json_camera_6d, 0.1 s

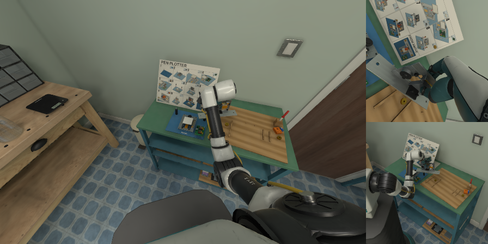R 203 -93 701, 34 54 77, -10 -79 61, 6, tips 15 36 124, 23 57 125, 6 57 125, -10 43 56, -22 42 51. Base. Head -15 48. Camera 655, 1 -65 -76
{"arm": {"position": [0.203, -0.093, 0.701], "rotation": [-0.935, 0.285, 0.212, -0.103, -0.789, 0.606], "gripper": 0.006, "thumb": [0.015, 0.036, 0.124], "index": [0.023, 0.057, 0.125], "middle": [0.006, 0.057, 0.125], "ring": [-0.010, 0.043, 0.056], "little": [-0.022, 0.042, 0.051]}, "base": [0.000, 0.000, 0.000], "head": [-0.260, 0.837]}

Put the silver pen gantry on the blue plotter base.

{"arm": {"position": [0.203, -0.093, 0.701], "rotation": [-0.935, 0.285, 0.213, -0.102, -0.788, 0.607], "gripper": 0.000, "thumb": [0.016, 0.056, 0.116], "index": [0.022, 0.047, 0.121], "middle": [0.005, 0.048, 0.121], "ring": [-0.011, 0.043, 0.055], "little": [-0.021, 0.042, 0.051]}, "base": [0.037, 0.054, -0.060], "head": [-0.260, 0.837]}
